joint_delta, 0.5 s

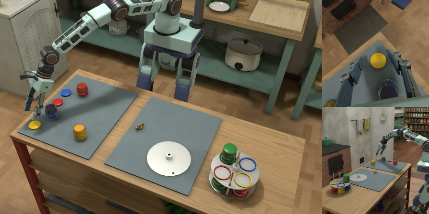R joints 18 69 -18 50 26 33 -13, 766 -341 898, 45 -21 -87, -42 -91 0, 67. Torso joints 398. Base. Camera 1587 621 1999, -68 -28 -68, -40 91 3

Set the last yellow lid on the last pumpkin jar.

R506550511480502468498500 B500500500
